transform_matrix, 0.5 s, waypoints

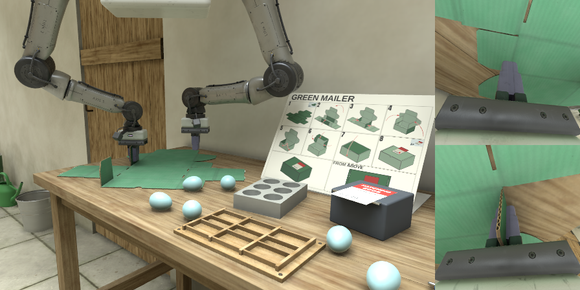R -162 -124 26, 0 0 -100, -16 -99 0, 3. L -118 106 74, 0 0 -100, -16 -99 0, 0. Base. Camera 1044 96 291, -98 7 -18, 8 100 0
right matrix: 0.986 -0.165 0.002 -0.162 -0.165 -0.986 0.003 -0.124 0.001 -0.003 -1.000 0.026; gripper: 0.003
left matrix: 0.987 -0.162 -0.002 -0.118 -0.162 -0.987 -0.003 0.106 -0.001 0.003 -1.000 0.074; gripper: 0.000
base: 0.000 0.000 0.000

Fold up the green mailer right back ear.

right matrix: 0.986 -0.165 0.002 -0.175 -0.165 -0.986 0.003 -0.136 0.001 -0.003 -1.000 0.026; gripper: 0.000
left matrix: 0.987 -0.162 -0.001 -0.118 -0.162 -0.987 -0.002 0.106 -0.001 0.002 -1.000 0.074
